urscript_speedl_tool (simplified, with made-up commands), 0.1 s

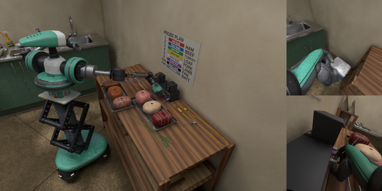R 169 883 1244, 37 93 -7, 36 -21 -91, 0, tips 17 36 105, 19 57 107, 6 46 62, -10 43 56, -22 42 51. L -683 661 1780, 59 81 -7, -6 -4 -100, 11, tips 17 -28 106, 17 -66 108, 6 -44 74, -10 -40 66, -21 -39 60. Base. Camera 905, 0 57 82, 100 0 0

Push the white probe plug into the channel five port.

right: speedl(in_tool([0.008, 0.011, 0.007, 0.00, 0.00, 0.00]), a=5)
right: rq_move(254)
right: set_thumb([0.000, 0.000, 0.000])
right: set_index([0.000, 0.000, 0.000])
right: set_middle([0.000, 0.000, 0.000])
right: set_ring([0.000, 0.000, 0.000])
right: set_little([0.000, 0.000, 0.000])
left: speedl(in_tool([0.000, 0.000, 0.000, 0.00, 0.00, 0.00]), a=5)
left: rq_move(225)
left: set_thumb([0.000, 0.000, 0.000])
left: set_index([0.000, 0.000, 0.000])
left: set_middle([0.000, 0.000, 0.000])
left: set_ring([0.000, 0.000, 0.000])
left: set_little([0.000, 0.000, 0.000])
set_base([0.000, 0.000, 0.00])
